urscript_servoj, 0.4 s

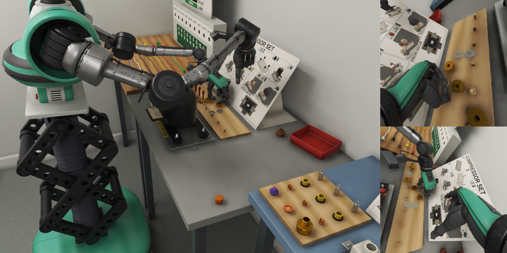R joints 64 27 -34 71 70 -84 -36, 615 -151 998, 0 0 -100, 49 87 0, 71, tips 15 -12 123, 15 104 124, 6 44 75, -10 40 66, -21 39 60. L joints 55 9 -47 56 56 -57 -29, 611 1 807, 1 0 -100, -57 82 0, 11, tips 17 -29 106, 18 -66 107, 7 -44 68, -10 -40 60, -21 -39 54. Torso joints 277. Base. Camera 53 -1113 1485, 30 78 -55, 93 -36 -1
servoj([1.1257, 0.4654, -0.5962, 1.2330, 1.2163, -1.4658, -0.6346]) # right
rq_move(65) # right
set_thumb([0.015, -0.012, 0.123]) # right
set_index([0.015, 0.104, 0.124]) # right
set_middle([0.006, 0.044, 0.075]) # right
set_ring([-0.010, 0.040, 0.066]) # right
set_little([-0.021, 0.039, 0.060]) # right
servoj([0.9548, 0.1651, -0.8289, 0.9813, 0.9794, -0.9915, -0.5125]) # left
rq_move(226) # left
set_thumb([0.017, -0.029, 0.106]) # left
set_index([0.018, -0.066, 0.107]) # left
set_middle([0.007, -0.044, 0.068]) # left
set_ring([-0.010, -0.040, 0.060]) # left
set_little([-0.021, -0.039, 0.054]) # left
set_torso([0.277])
set_base([0.000, 0.000, 0.0000])

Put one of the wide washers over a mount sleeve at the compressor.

servoj([1.1266, 0.4631, -0.5972, 1.2298, 1.2173, -1.4660, -0.6392]) # right
rq_move(71) # right
set_thumb([0.015, -0.009, 0.124]) # right
set_index([0.015, 0.103, 0.125]) # right
set_middle([0.006, 0.044, 0.074]) # right
set_little([-0.020, 0.039, 0.060]) # right
servoj([0.9553, 0.1710, -0.8290, 0.9942, 0.9771, -1.0047, -0.5044]) # left
rq_move(255) # left
set_thumb([0.017, -0.032, 0.105]) # left
set_index([0.018, -0.062, 0.106]) # left
set_middle([0.007, -0.045, 0.064]) # left
set_ring([-0.010, -0.041, 0.058]) # left
set_little([-0.021, -0.040, 0.053]) # left
set_base([0.000, 0.000, -0.0001])
